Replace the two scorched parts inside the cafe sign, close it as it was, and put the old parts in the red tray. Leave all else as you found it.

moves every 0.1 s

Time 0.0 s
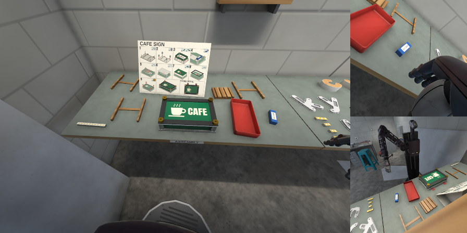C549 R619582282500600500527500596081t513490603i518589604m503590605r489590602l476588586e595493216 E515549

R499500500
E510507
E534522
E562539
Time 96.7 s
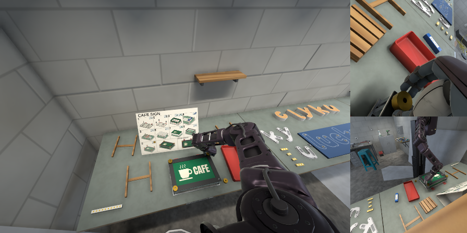C542 R557675354499600500600501508023t512521604i520557606m505557605r492533554l482533548e565583314 E472542

R499500498500553499500i500494500m500495500e461506511
R498498500500538499500t500499500i500499500m500495500e469504508
R498498501500518500500t500505499i499496499m500498499r500500499
R499498500500487500500t501510498i499493498m500496498r500500498l501500498e503491503
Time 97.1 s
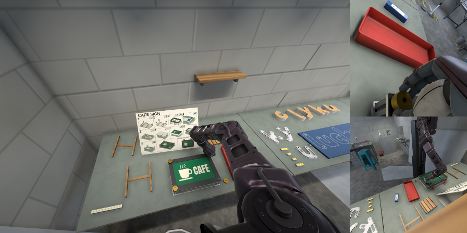C542 R557675354500600500594500466021t512522604i520556606m505555606r492534555l482533550e553584318 E472542

R500498500500460500500t501515496i498491497m500493496r500500497
R499498499500448500500
R499498499500446501500t503514496i499491497m500492497r500500498l501500498e532487494
R498499499500446501500t503514496r500500498e537493487
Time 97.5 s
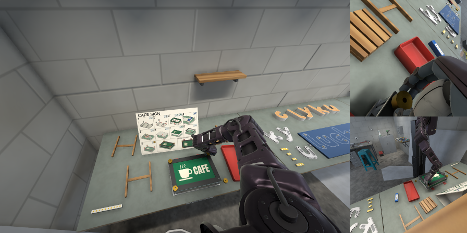C542 R557674354500600499593500538019t512523604i520555605m505554605r492533553l483533547e563578317 E472542

R499499499500447501500r500500498l500500498e538496483
R499499499501446500500r500500498l500500498
R498499500501446500500
R498499499501446500500i498491498r500500498l500500498
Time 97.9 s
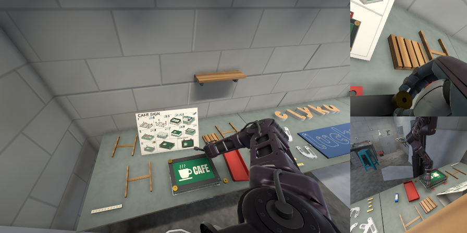C542 R556675354500600500547500588019t512523604i521555605m505554605r492533551l482533545e577575311 E472542

R498499500500448501500
R498499500500449501500
R498499499500454501500t503515496r499501498l500501499
R498498498500467500500
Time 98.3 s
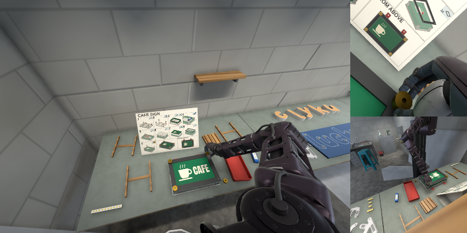C542 R556675354500600500476500597019t512523604i520554606m505554605r492533549l482533544e585574305 E472542

R499497498500481500500
R499498499500492500500
hold
R498498498
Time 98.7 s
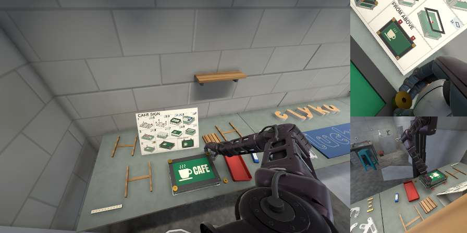C542 R557674354501600500459500591019t512523604i520555606m505554605r491534548l482534543e586574304 E472542

Rt503513496i499492497m500494498r500501499l500501499
Rt503515496i499491497
Rt503514496
R499497500t502512497i498493498m499496499r500501500
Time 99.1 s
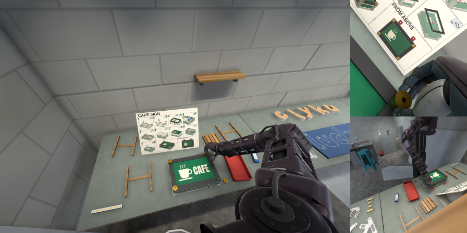C542 R556674354500600500459500591019t513523604i521554606m506553605r491535547l482535542e587574304 E472542

R499494500
R501490501r500501500
R506487501i499492498
R518489505
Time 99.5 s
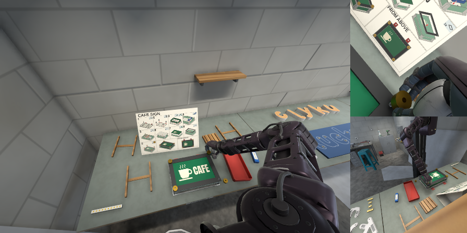C542 R558671354500600500460500591019t513523604i520555606m504554605r492536547l482535542e588571303 E472542

R528495508500501501500
R527504508
R519512505500501500500t501513496i499491497
R513517504t501515496m500495498
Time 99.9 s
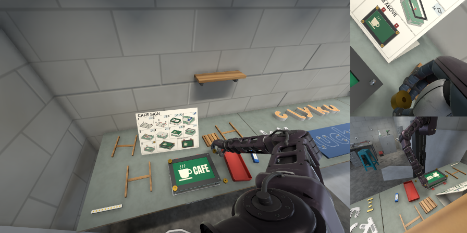C542 R568673358499600500460500592019t513523604i521555606m504553605r492536547l482535542e591575299 E472542

R511521503i498490497
R507529502
R503537501501501499500
R500532499
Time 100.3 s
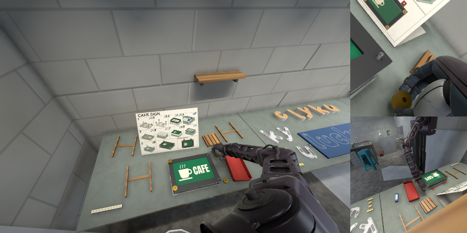C542 R572687359500600500461500592019t512523604i520555606m504553605r492536547l482535542e586591294 E472542

R499521499e483529492
R498511499
R499505499t501511497i499492498m501496499
R499501500500500500500t500504499i500497499m500499499
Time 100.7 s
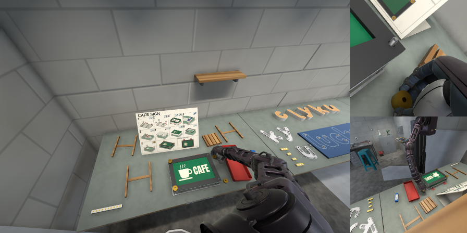C542 R572691358500600500461500592019t512523604i520555606m505554605r492536547l482535542e581599292 E472542

Rt500499500i500501500m500501500
Rt500497500i500503500m499503500
Rt500495500i499505500m500505500
Rt500491500i499509500m500510500r500500503l501498502
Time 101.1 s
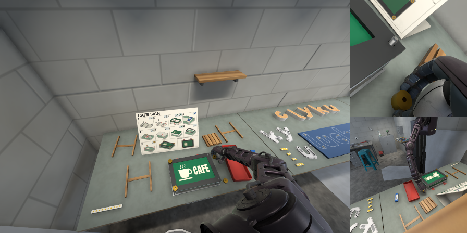C542 R572691358500600500461500592027t512519604i520559606m504558605r492536547l482535542e580599292 E472542

Rt500494500i499506500m501508500r500499503l500498504
Rt500497500m501504500r500498506l500499503
Rr500499503l500499505
Rr500500503
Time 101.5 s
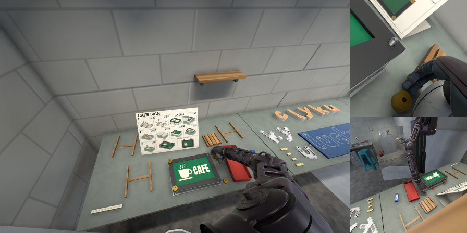C542 R572691358500600500461500592037t512515604i519564606m505564605r492534552l482533547e580599292 E472542

Rr500500502
hold
Rr500500502l500500501
hold
Rr500500501
hold
R499497499
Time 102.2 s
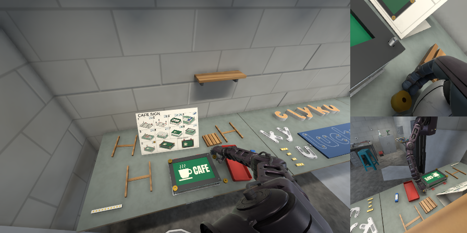C542 R572691358500600500461500592037t512515604i519564606m505563605r492534555l482532550e580599292 E472542

R498494499
R498489499
R497484500t500498500i500502500m500502500
R494479499500501500500
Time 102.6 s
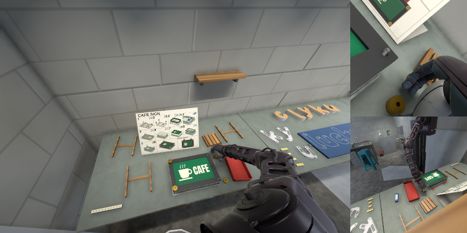C542 R571687359500600500461500592037t512515604i519564606m505564605r492534555l482532550e584594293 E472542

R490476498
R487477497500502500500
R486478496
R485481495500502500500
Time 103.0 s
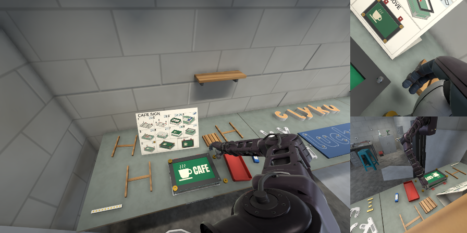C542 R567678358500600501464499593040t512513604i519566606m505565605r492534555l482532550e588580299 E472542

R484484494499503500500
R481485494499503500500
R478486494500503500500
R465489492500505500500
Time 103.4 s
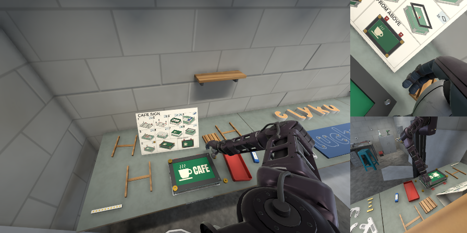C542 R559671356500600500468499595040t512513604i519566606m505565605r492534555l482532550e587571304 E472542

R451493489500508500500e486498513
R444497487499509500500e481508513
R442500486499509500500e475511515
R441500486500509500500
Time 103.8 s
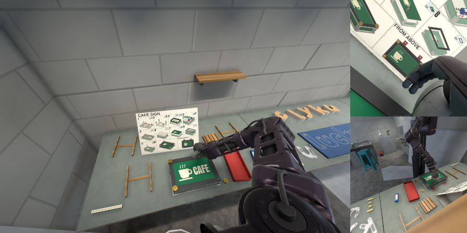C542 R534670350500600500482500598040t512513604i519566606m505565605r492534555l482532550e579573310 E472542

R441499486500509500500
R442500486500510500500
R442500487500510500500e456515515
R444499487500509500500e453514513
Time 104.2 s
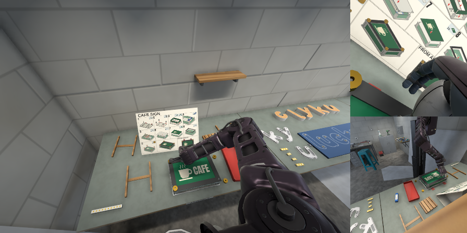C542 R510670345499600500496500600040t512513604i519566606m505565605r492534555l482532550e563579317 E472542

R448499489500508499500e456514508
R460500491500506500500e466511504
R475500493500504500500
R489499496
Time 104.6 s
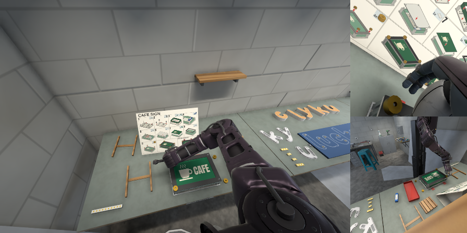C542 R496670342500600499504501600040t512513604i519566606m505565605r492534555l482532550e549584319 E472542

R497499498
hold
hold
hold
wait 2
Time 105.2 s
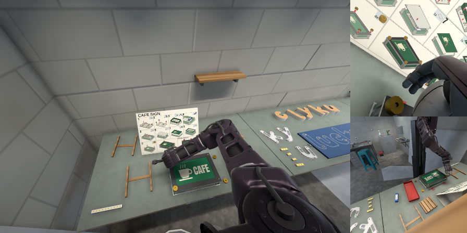C542 R495670342500600499504500600040t512513604i519566606m505565605r492534555l482532550e548584319 E472542

hold
hold
R500505499t501503500i500498500m500499500
R500511499t501507499i500496499m500496499r500500499l501501499
R500514499t500505500i500494500m500495500r500499500l501500500
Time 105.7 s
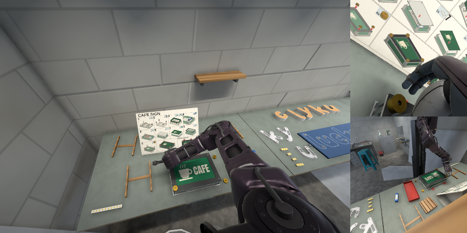C542 R496672342500600500504500600036t513515604i519564606m505564605r492534555l482533550e547585319 E472542

R500513499t500504500i500495500m500495500
R500508499t500502501i500496500m500496500r500500501l500500501
Rt500503501i500494500m500495500
R499500499t500503500m500495500
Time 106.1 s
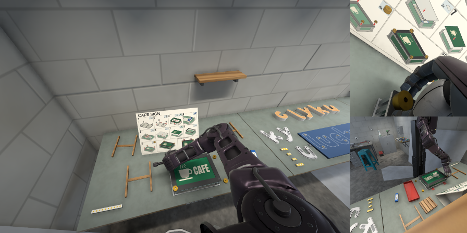C542 R496676342500600499504501600025t513520605i520557606m505558605r492534556l482533550e546588317 E472542

Rt500505500i500495500m500495500
Rt500505500i500500499m500499500
Rm500501500
R499499498500486500500t500504499i500496499m500497499
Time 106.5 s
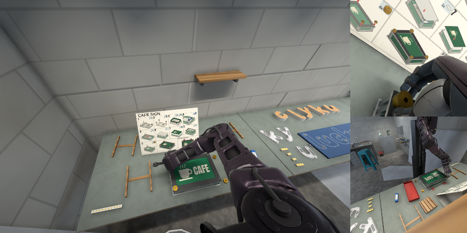C542 R496676342500600499502501600022t513523605i520557605m505557606r492534556l482533550e546588317 E472542

R499499499501464500500t501509497i499492499m500493498r500500498l500500498e516486504
R500499500501449500500t501511496i499491498m500491497
R500499499500445500500t500512496r500500497l501500498
R500499499500444500500t500514496i499493498l501500498e512484504
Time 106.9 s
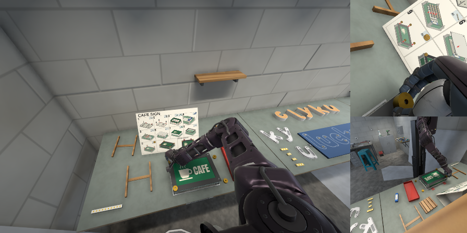C542 R495676342500600500435500576019t514523604i520554605m505555605r492534553l482533548e553582319 E472542

R500499499500443500500r500500498
R500499499499444500500t499514496r500500498l500500498
R500499499499444500500r500500498l500500498
R500499499500444500500
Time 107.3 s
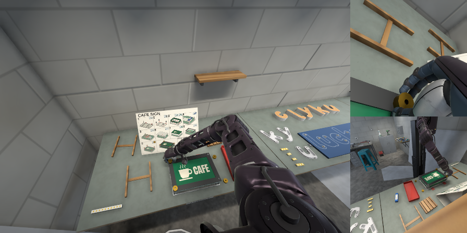C542 R495676342500600500400500505019t514523604i520554605m505555605r492534551l482533546e553579320 E472542

R500499500500443500500r500500498l500500498
R499499500500444500500
R499499500500444500500i499494499
R499499499500455500500t499507498i500497499m500497499
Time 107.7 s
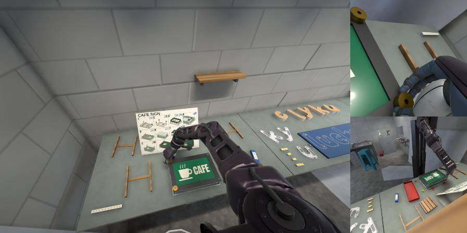C542 R496676342500600500428500431019t514523604i520554605m505555605r492534549l482533544e538587319 E472542

R498499499500473500500t500499500i500500499m500501500r500500501l500500501
R498499499500501500500t500497500i500502500m500502500
R499499499501529500500t500497500i500503500m500503500
R500499499501548500500m500503500
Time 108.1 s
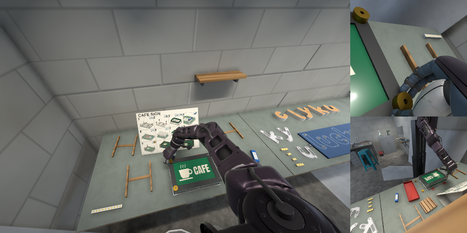C542 R496676342500600500419500441025t514520604i520556605m505557605r492534550l482533545e537587318 E472542

R500499499500555500500i500502500
R498499499500558500500t499500500i500502500r500500502l500500501
R498499499500558500500l500500503
R498498499500559501500
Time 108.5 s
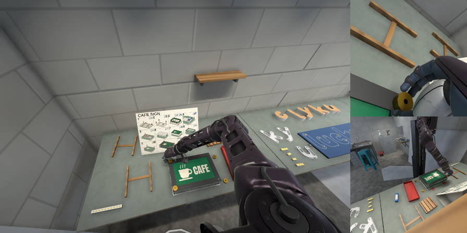C542 R495676342500600500402501520027t514519604i520558605m505559605r492534552l482533547e552580320 E472542

R499499499500559501500t499500500i500501500r500500502l500500503
R500500499501558500500e503506497
R500500499501558499500r500500502
R501500499500558499500r500500502
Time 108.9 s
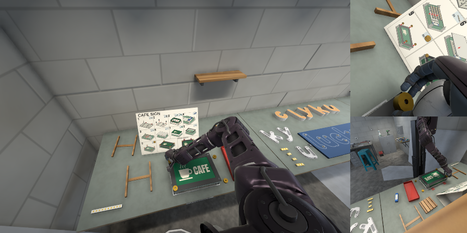C542 R495676342500600499451500587027t513519604i520559605m505559605r492534554l482533549e553581319 E472542

R500500500500557499500e482521494
R499500500501557499500l501500501e472520495
R499500500501558499500e466517496
R499500499500558499500e461512497
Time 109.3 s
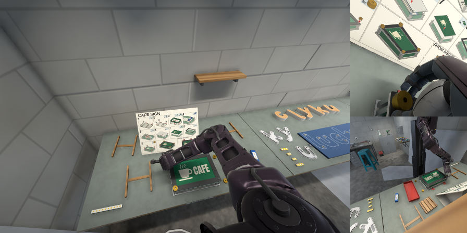C542 R496676342500600499532501595027t513519604i520559605m505559605r492534555l482533550e544589317 E472542

R499500499500557499500e453501500
R498500499501557499500t500505500i500496500m500495500e446490502
R498499501501557499500e447488500
R498498501501549500500t500505500i500496500m500495500e459492497
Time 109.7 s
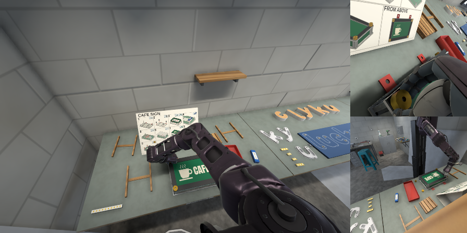C542 R496676341500600499587500549022t513522605i520557605m505555605r492534555l483533550e524587317 E472542

R497498501501533500500t500499500i500502500m500495500
R498498501500505500500t501503499i500499499m500498499e489494500
R499499500500472500500t502509498i499496499m500496498r500500498l500500498e502485508
R499499500500450500500t502515496i499493499m499494497
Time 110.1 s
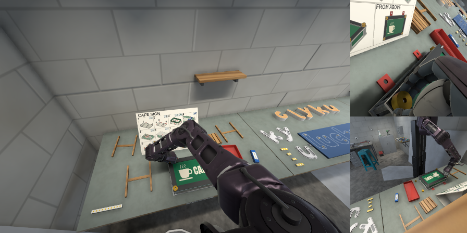C542 R496676342500600500587500549020t513522604i520556605m505554605r492534554l482533549e518584318 E472542

R499500499500442500500t501516496i499493499m500493497r500500497e529489510
R499500498500442501500m500493497l500500498e545501506
R499499499500441501500i499493498m500492497r500500498e556507502
R499499499500441501500i499492498r500500498l501500498e557507498
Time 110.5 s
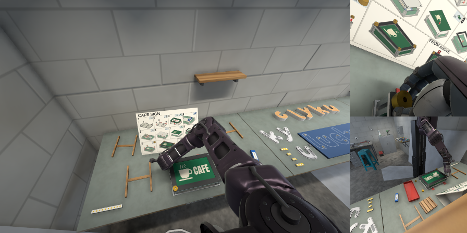C542 R496676342500600499520501598019t513524604i520556605m505555605r492534552l482533547e534582320 E472542

R498499499500441501500r500500498l501501498e553503495
R498499499500442500500
R498499499501441501500t500511496i499494498m500493497r500500498l500500498e532492498
R498499499501441501500t500513496i499493498m500492497r499500498l500500498
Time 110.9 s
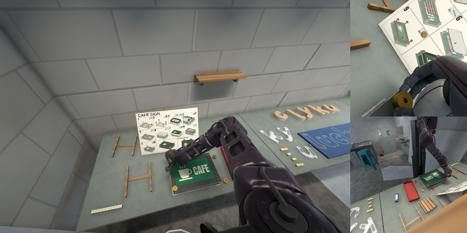C542 R495676342500600500448500585019t513523604i520555605m505554605r492534550l483534545e552581319 E472542

R498499498500441501500t500514496
R498499498500443500500t500515496r500501498l500501499
R499498498499445500500r500501499
R499499498499445500500
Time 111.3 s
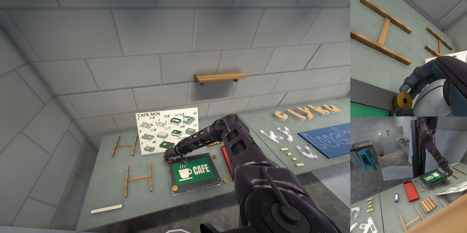C542 R495676342500600501400500508019t513523604i520555605m505554605r492534548l482534543e553579320 E472542

R499499498499444500500
R499499498499443500500
R499499498500442500500
R499499497500450500500t500508498i499497499m500496499
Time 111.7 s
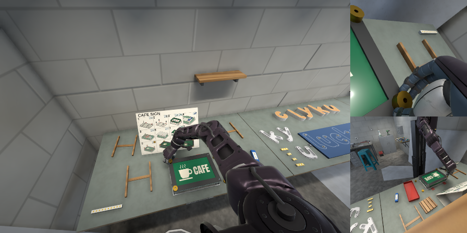C542 R496676342499600501427500432019t513523604i520555605m505554605r492534548l482534543e538586319 E472542

R499499497499468499500t500501500i500499500m500499500
R499498497499484499500t500498500i500502500m500502500
Rt499497500i500503500m500504500
Ri500503500
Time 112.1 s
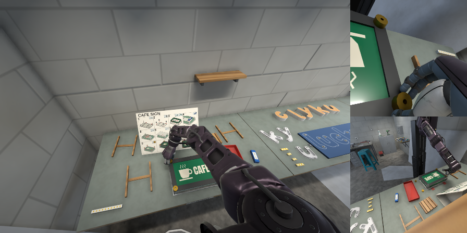C542 R496675342500600500444500417024t513520605i520557605m505556605r492534548l482534543e527590316 E472542

Ri500501500m500502500
Rm500502500r500500501l500500501
Ri500501500l500500502
R499500499500502500500r500500502l500500502
R500500499501519500500
